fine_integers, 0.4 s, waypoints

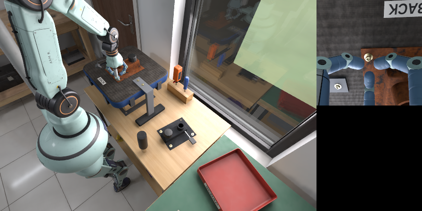R 308 102 269, 0 -2 -100, 54 84 -2, 19, tips 0 -18 133, 15 8 133, -15 9 133. Base. Camera 12 -586 916, 40 46 -79, 75 -66 0
30812,10201,26935,8791,30150,-267,1882,0,-1754,13291,1492,848,13275,-1502,904,13290,0,0,0

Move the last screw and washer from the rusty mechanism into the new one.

30835,10020,23954,8787,30151,-172,1916,0,-1771,13303,1508,866,13290,-1475,881,13253,-4,-10,0
